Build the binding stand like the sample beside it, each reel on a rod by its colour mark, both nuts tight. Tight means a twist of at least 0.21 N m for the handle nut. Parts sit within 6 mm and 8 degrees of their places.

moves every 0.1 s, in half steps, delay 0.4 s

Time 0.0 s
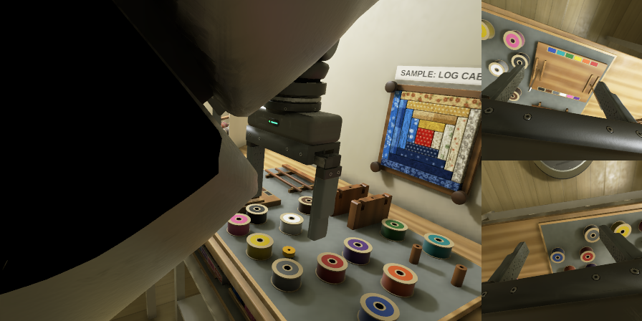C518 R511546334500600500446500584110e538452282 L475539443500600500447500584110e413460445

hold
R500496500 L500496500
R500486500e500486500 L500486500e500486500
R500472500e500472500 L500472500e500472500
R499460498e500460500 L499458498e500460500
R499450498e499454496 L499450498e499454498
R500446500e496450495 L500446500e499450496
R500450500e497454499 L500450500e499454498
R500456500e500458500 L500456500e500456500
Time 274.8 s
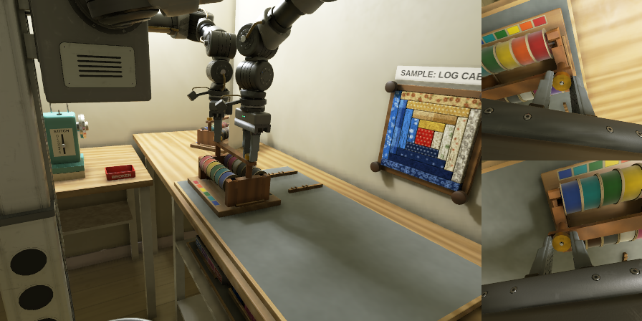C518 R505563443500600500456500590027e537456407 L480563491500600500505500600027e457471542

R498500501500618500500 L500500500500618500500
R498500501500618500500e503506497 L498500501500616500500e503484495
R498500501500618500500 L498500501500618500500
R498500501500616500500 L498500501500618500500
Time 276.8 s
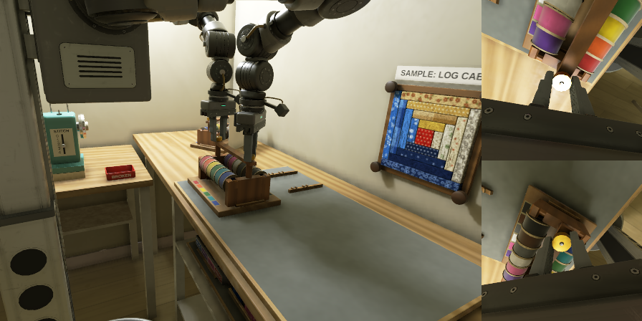C518 R505564443500600500457500410027e540464403 L480563491500600499419500442027e459457536

R500500500500616500500 L498500501500616500500
R500500500500618500500e500504500 L498500501500618500500
R499500498500612500500 L498500501500612500500
R499500498500576500500 L498500501500576500500
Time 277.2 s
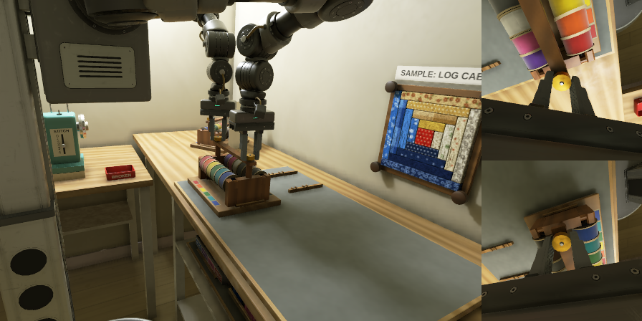C518 R505564443500600500405500470027e540466402 L480563491500600500402500521027e460454534

R499500498500534500500 L498500501500534500500
hold
hold
R500500500500498500510 L498500501500498500510
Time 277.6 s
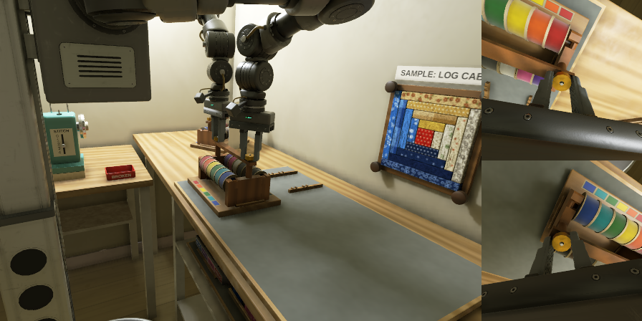C518 R505564443500600500411500546027e540467402 L480563491500600500445500584027e460452532

hold
hold
hold
R500500500500496500500 L502498499500494500500
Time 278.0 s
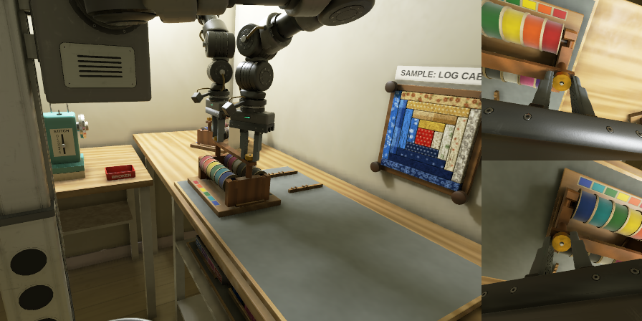C518 R505564443500600500415500552027e540468402 L480563491500600500452500587027e460451532

R497500499500460500500 L502498499500460500500e500498500
R497500499500418500500 L500500500500418500500
R500498500500392500500 L500500500500392500500
R500498500500386500500e497490503 L500500500500386500500
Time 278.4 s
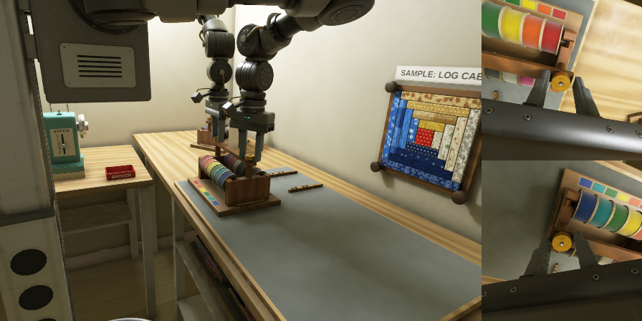C518 R505564443500600500414500551037e541468402 L479563491500600500450500587037e460451532

R500500500500386500500 L500500500500386500500
R500500500500386500500 L500500500500386500500e498510507
R500500500500386500500 L500500500500386500500
R500500500500386500500e494488508 L499500498500386500500
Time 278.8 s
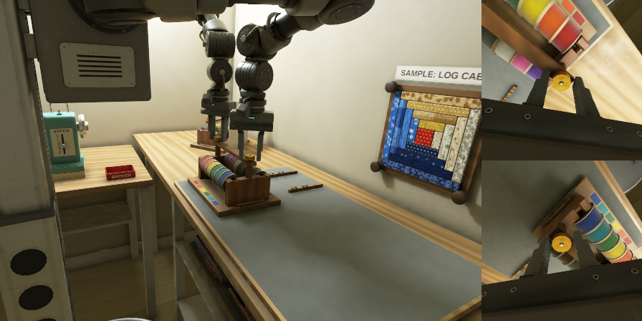C518 R505563442500600500400500497037e540467402 L480563491500600500411500546037e460453533

R498500501500386500500 L497500499500386500500
R500498500500386500500 L500500500500386500500
R498500501500386500500 L501500502500386500500e499510504
R500500500500386500500 L500500500500386500500
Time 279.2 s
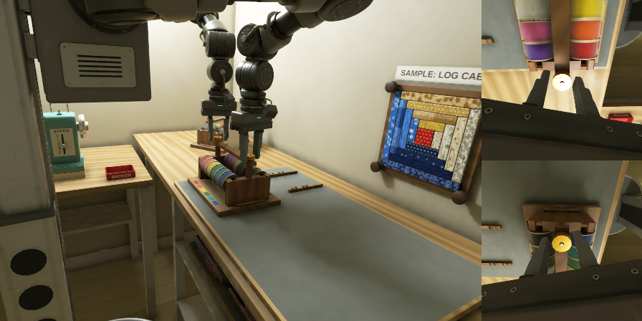C518 R505564442500600500433500426037e540465402 L480563491500600500405500468037e459455535

R500500500500386500500 L500500500500386500500
R500500500500386500500e496488506 L500500500500386500500
R500500500500386500500 L500500500500386500500
R500498500500384500500 L498500501501386502500e499510504
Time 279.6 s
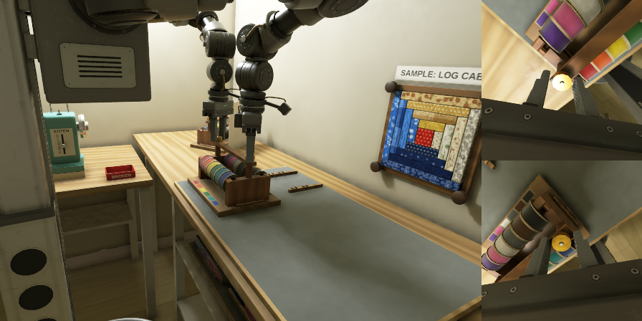C518 R505564443500600500517500401037e539463403 L480563491500600500466500406037e459459537

R499500498500386500500 L499500498501386502500
R500500500500384500500 L499498498500384500500
R500500500500386500500e497492503 L499500498500386500500e498512507
R500500500500386500500 L500500500500386500500
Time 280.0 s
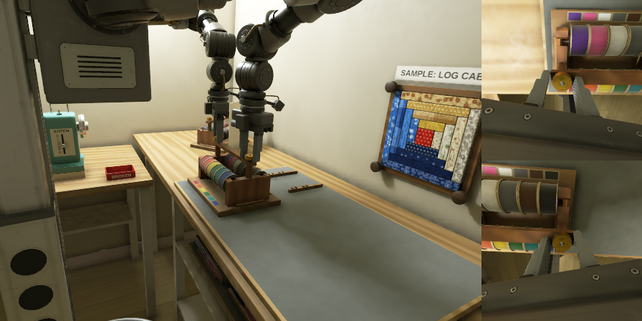C518 R505564443500600500576500435037e539462404 L479563491500600500535499406037e458462539

R500500500500386500500 L501500502500386500500
R500500500500384500500e497488503 L500500500500384500500
R500498500500384500500 L500500500500384500500
R500498500500386500500 L500500500500386500500e500508500
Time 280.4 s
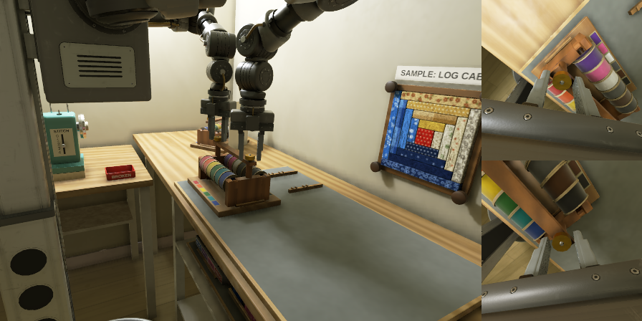C518 R505564442500600500599500510037e538461405 L480563491500600500592500460037e458464540

R500500500500386500500 L500500500500386500500
R500500500500392500500 L500500500500392500500
R500500500500426500500 L500500500500426500500
L500500500500468500500
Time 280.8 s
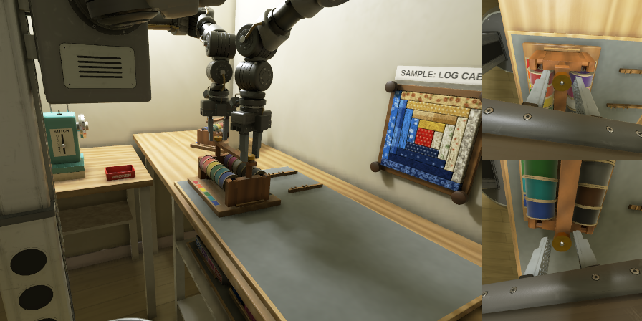C518 R505564442501600500561500580037e538458406 L479563491500600500592500540037e457467541

R500500500500494500500
R500500500500500500481 L497500499500500500480
hold
hold
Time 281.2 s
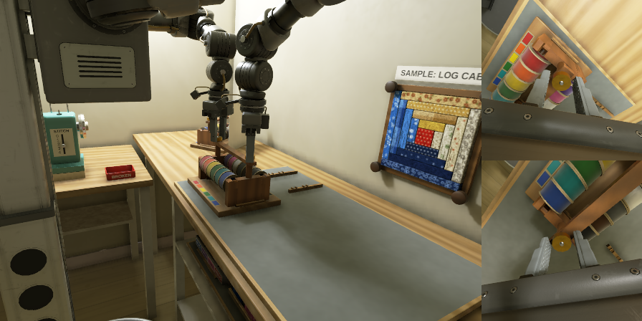C518 R505564443501600500502500600037e537458406 L480563491501600500551500586037e457469541

hold
hold
hold
hold
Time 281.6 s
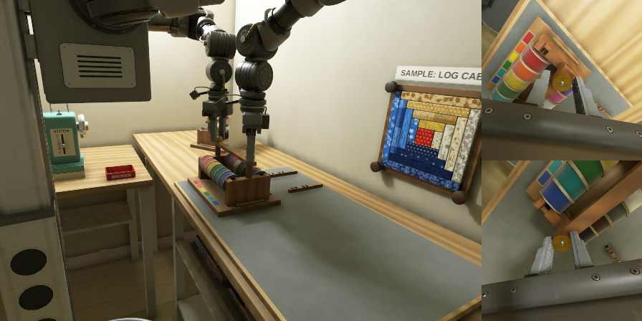C518 R505564442501600500502500600027e537458406 L479563491501600500551500586037e457469541

hold
R500500500500504500500e500494500 L500500500498504501500
R500500500500538500500e500496500 L500500500500538500500
R500500500500578500500 L500500500500578500500
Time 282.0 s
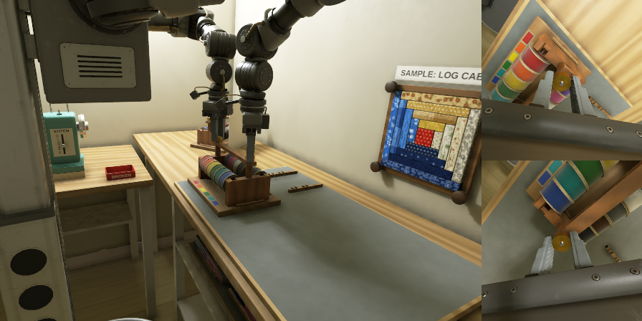C518 R505564442501600500502500600027e537458406 L479563491501600500551500586027e457469541

R500500500500602500500 L500500500500602500500e501484497
R500500500500608500500 L500500500500608500500
R500500500500608500500 L500500500500608500500
R500500500500608500500e504506494 L500500500500608500500
R500500500500608500500 L499500498500608500500
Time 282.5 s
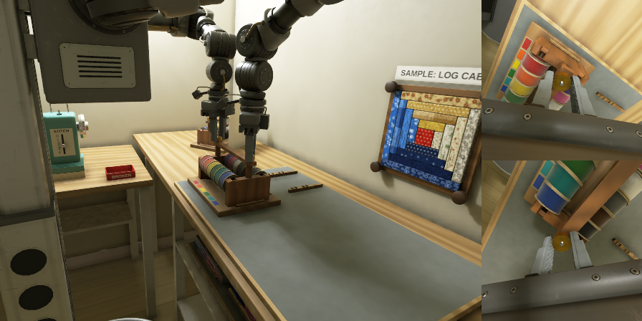C518 R505564442501600500528500596027e537458406 L480563491500600500571500570027e457469541

R500500500500608500500 L499500498500608500500e504482492
R500500500502608499500 L497500499500608500500
R500500500502608499500e501504497 L497500499500608500500
R500500500500608500500 L497500499500608500500
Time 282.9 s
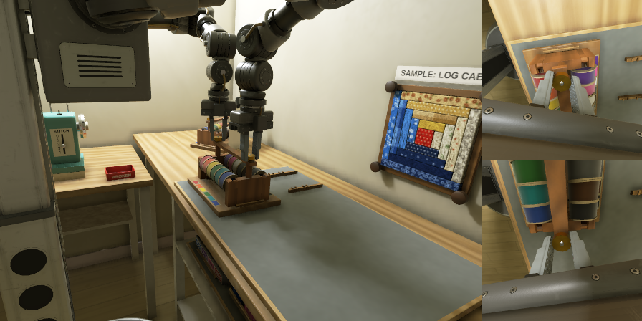C518 R505564442500600500591500542027e538460405 L480563491500600499600500492027e457466540

R500500500500608500500 L497500499500608500500
R500500500500606500500 L498500501500606500500e503484491
R500500500500608500500 L498500501499608498500
R500500500500608500500e500504500 L498500501499610498500
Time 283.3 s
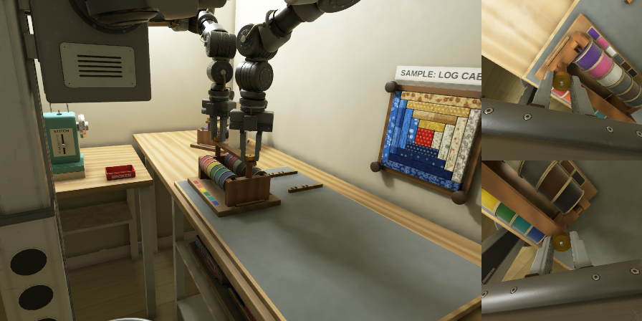C518 R505564442500600500597500477027e539461404 L480563491500600500574500432027e458463539

R500500500500608500500 L498500501500608500500
R500500500500608500500 L498500501500608500500
R500500500500608500500 L498500501500608500500
R500500500500608500500e501504497 L498500501500608500500e503484491
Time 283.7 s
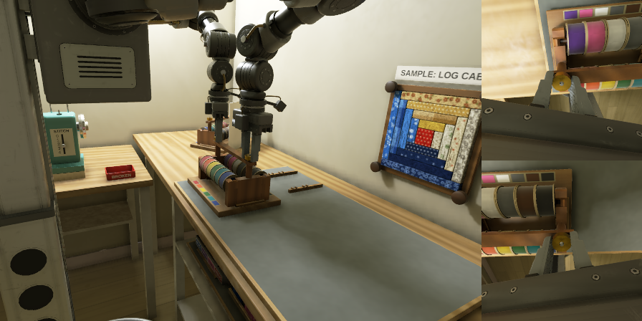C518 R505564442500600500555500416027e539463404 L480563491500600500507500400027e459460538

R500500500500606500500 L498500501500606500500
R500500500500592500500 L498500501500592500500
R500500500500576500500 L498500501500574500500
R500500500500566500500 L498500501500566500500
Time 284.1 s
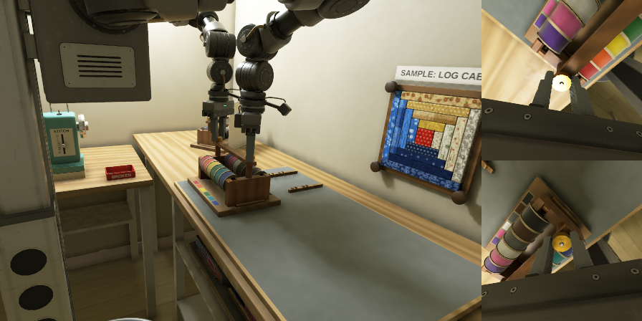C518 R505564442500600500483500402027e540465403 L480564491500600500436500423026e459458536

R498500501500560500500e500500500 L498500501500562500500
R498500501500550500500 L498500501500550500500
R500500500500538500490 L498500501500538500500
R500500500500532500500 L498500501500532500500e503490491
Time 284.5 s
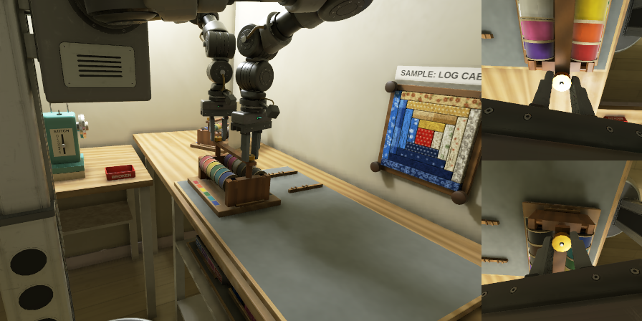C518 R505564442500600500426500433027e540466402 L480564491500600500403500477026e459456535

R500500500500528500500 L500500500500528500500
R500500500500524500500 L498500501500522500500
R500500500500516500500 L498500501500516500500
R500500500500500500500 L500500500500500500500
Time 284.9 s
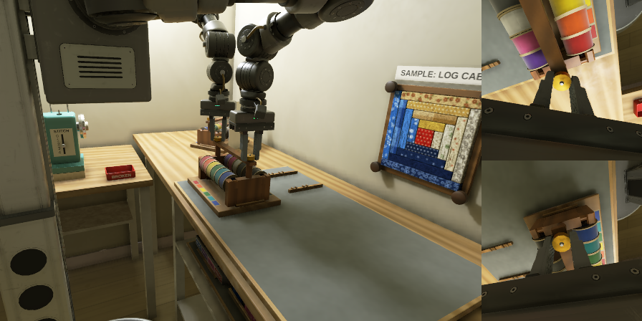C518 R505564442500600500407500462025e540466402 L480564491500600500401500513025e459455535

hold
hold
hold
hold
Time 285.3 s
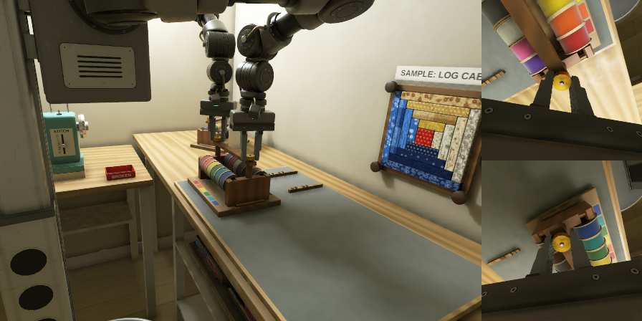C518 R505564442500600500403500477025e540466402 L480564491500600499404500527025e460454534

hold
R500500500500510500500 L500500500500506500500
R500500500500518500500 L500500500500512500500
R500500500500518500500 L500500500500512500500
hold
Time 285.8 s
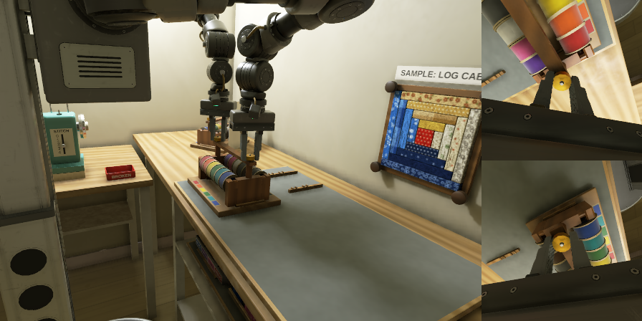C518 R505564442500600500403500476025e540467402 L480564491500600500403500526025e460454534

hold
R500500500500504500517 L500500500500504500517
hold
L500500500500502500500
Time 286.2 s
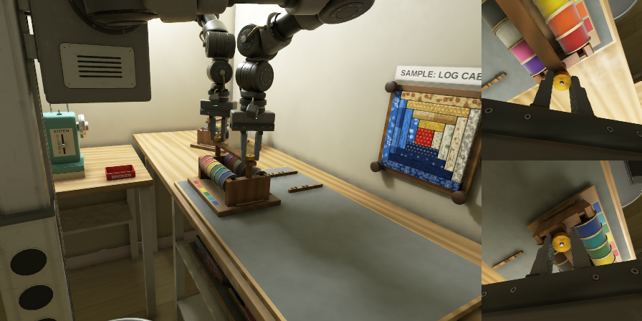C518 R505564442500600500401500483025e540467402 L480564491500600500405500530025e460454534

hold
hold
hold
hold
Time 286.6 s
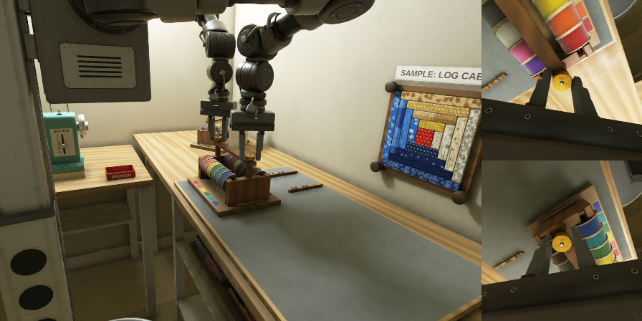C518 R505564442500600500401500485040e540467402 L480564491500600499405500531039e460454533

R497470497 L496470499
R495440491 L489440499
R489414479 L475414500
R478406465e492418469 L458406500
R475406456e489414461 L447406499e450414508
R474416454 L445416500
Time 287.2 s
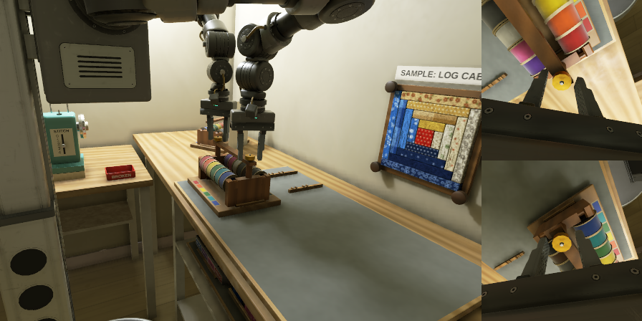C518 R505560442500600500401500485042e540462400 L479560491500600499405500532042e458449534

R478444459 L456444500
R485474469 L466474501
R492494484 L484494501
hold
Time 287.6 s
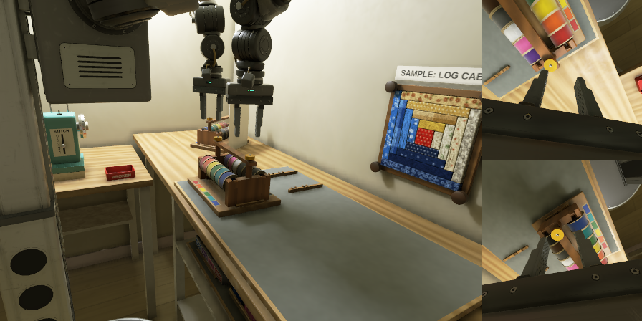C518 R501544436500600501401500485042e539450395 L472544491500600500405501532042e451437536

hold
hold
hold
hold
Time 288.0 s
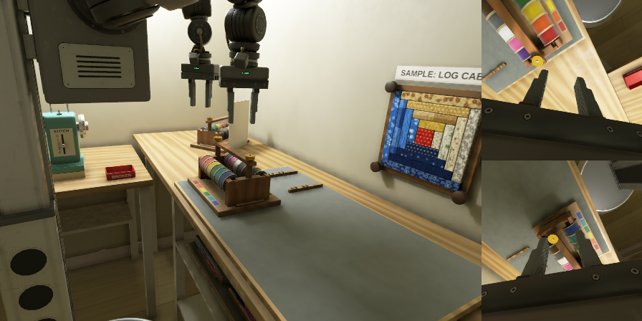C518 R498536429500600500401500485042e538443390 L465536491500600500405501532042e445429537

hold
hold
hold
hold
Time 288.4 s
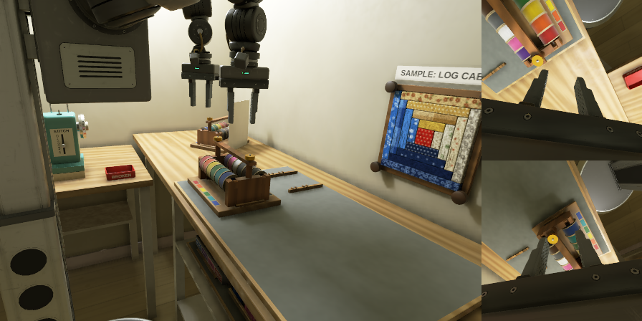C518 R498536430500600500401500485042e538443390 L465536491500600500405500532042e445429537

hold
hold
hold
hold
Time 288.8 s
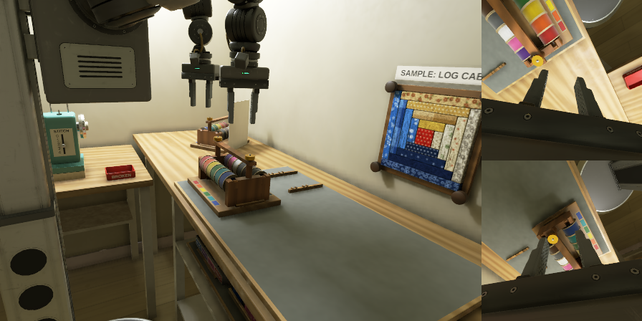C518 R498536430500600500401500485042e538443390 L465536491500600499405500532042e445429537

hold
hold
hold
hold
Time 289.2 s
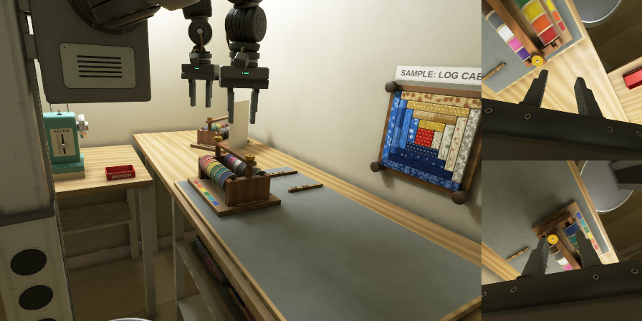C518 R498536430500600500401500485042e538443390 L465536491500600500405500532042e445429537

hold
hold
hold
hold
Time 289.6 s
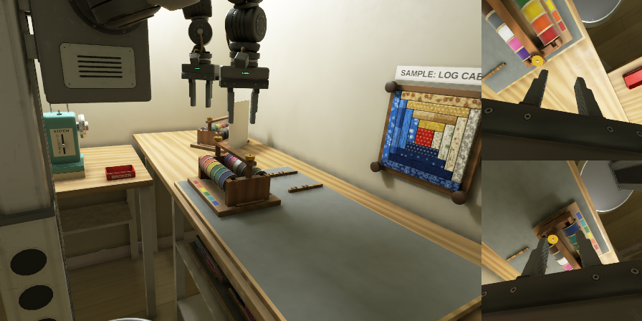C518 R498536430500600500401500485042e538443390 L465536491500600499405500532042e445429537

done
